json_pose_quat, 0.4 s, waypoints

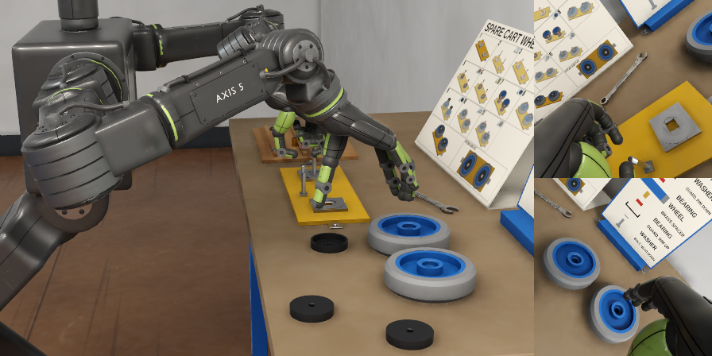R 418 -376 128, 0 -1 -100, 97 25 0, 96, tips 15 -12 123, 21 106 124, 4 106 125, -13 107 122, -28 104 102. L 392 -6 67, 1 -3 -100, -100 -1 -1, 11, tips 18 -28 106, 17 -66 107, 7 -44 74, -10 -40 66, -21 -39 60. Base. Camera 200 -1458 508, 8 95 -31, 100 -9 -2
{"right": {"position": [0.418, -0.376, 0.128], "rotation": [0.002, 0.611, 0.792, -0.004], "gripper": 0.096, "thumb": [0.015, -0.012, 0.123], "index": [0.021, 0.106, 0.124], "middle": [0.004, 0.106, 0.125], "ring": [-0.013, 0.107, 0.122], "little": [-0.028, 0.104, 0.102]}, "left": {"position": [0.392, -0.006, 0.067], "rotation": [0.007, 0.712, -0.702, 0.013], "gripper": 0.011, "thumb": [0.018, -0.028, 0.106], "index": [0.017, -0.066, 0.107], "middle": [0.007, -0.044, 0.074], "ring": [-0.010, -0.040, 0.066], "little": [-0.021, -0.039, 0.060]}, "base": [0.000, 0.000, 0.000]}

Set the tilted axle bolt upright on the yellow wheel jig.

{"left": {"position": [0.391, -0.002, 0.027], "rotation": [-0.002, 0.708, -0.706, 0.000], "gripper": 0.012, "index": [0.017, -0.065, 0.107]}}
